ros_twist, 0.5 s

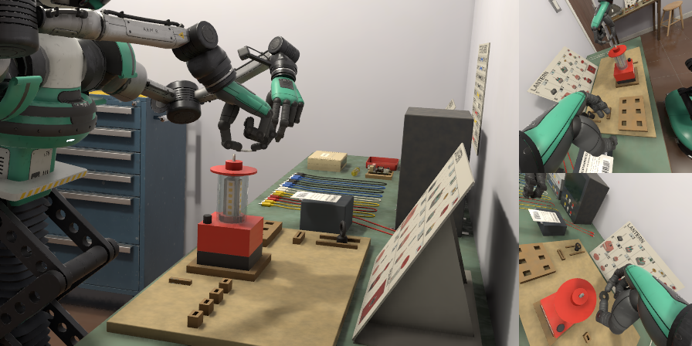R 502 -75 245, -2 4 -100, 87 49 0, 7, tips 18 31 107, 18 62 108, 6 45 65, -10 42 57, -22 41 52. L 467 283 236, -15 -8 -99, -45 89 0, 44, tips 15 -17 124, 24 -76 126, 6 -77 125, -10 -40 66, -21 -39 60. Base. Camera 800 -1215 438, -23 95 -19, 97 24 4

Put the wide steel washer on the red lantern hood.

right_twist: {linear: {x: -0.045, y: 0.039, z: -0.015}, angular: {x: 0.00, y: 0.00, z: 0.00}}
right_gripper: {position: 0.000}
right_thumb: {thumb_x: 0.000, thumb_y: 0.000, thumb_z: 0.000}
right_index: {index_x: 0.000, index_y: 0.000, index_z: 0.000}
right_middle: {middle_x: 0.000, middle_y: 0.000, middle_z: 0.000}
right_ring: {ring_x: 0.000, ring_y: 0.000, ring_z: 0.000}
right_little: {little_x: 0.000, little_y: 0.000, little_z: 0.000}
left_twist: {linear: {x: 0.000, y: 0.000, z: 0.000}, angular: {x: 0.00, y: 0.00, z: 0.00}}
left_gripper: {position: 0.044}
left_thumb: {thumb_x: 0.000, thumb_y: 0.000, thumb_z: 0.000}
left_index: {index_x: 0.000, index_y: 0.000, index_z: 0.000}
left_middle: {middle_x: 0.000, middle_y: 0.000, middle_z: 0.000}
left_ring: {ring_x: 0.000, ring_y: 0.000, ring_z: 0.000}
left_little: {little_x: 0.000, little_y: 0.000, little_z: 0.000}
cmd_vel: {linear: {x: 0.000, y: 0.000}, angular: {z: 0.000}}
